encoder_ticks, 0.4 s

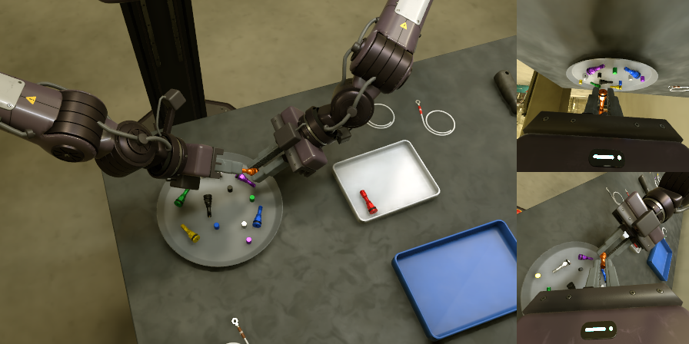R joints 101 39 -124 110 -17 16 -159, 441 26 105, -1 73 -68, 61 55 57, 9. L joints 63 59 -84 107 -42 19 45, 442 73 68, 0 -77 -64, 100 0 0, 15. Torso joints 724. Base. Camera 837 -70 824, -45 17 -88, 32 95 1
3194,2493,637,3300,1850,2226,237,9,2768,2720,1090,3262,1570,2261,2560,15,724,0,0,2048

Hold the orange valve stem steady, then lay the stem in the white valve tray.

3183,2481,640,3292,1854,2219,238,0,2768,2720,1090,3262,1570,2261,2560,0,724,0,0,2048
